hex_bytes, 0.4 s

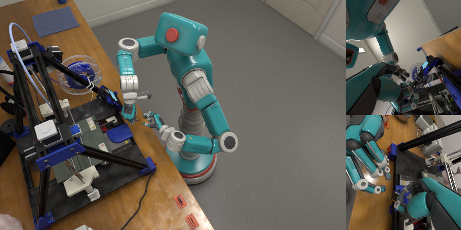R -158 803 543, 9 97 22, -24 23 -94, 0, tips 12 27 72, 12 36 73, 4 29 46, -7 27 40, -13 24 38. L -116 803 536, -94 26 21, -13 31 -94, 16, tips 10 -18 82, 16 -44 83, 4 -44 83, -7 -26 44, -14 -26 40. Camera 921, -1 82 57, 100 1 0

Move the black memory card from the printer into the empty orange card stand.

80D80A7F87E9806800FFF800800800800800800800800800800800800800800800800800800800800800BD0800800800800800800800800800800800800800800800
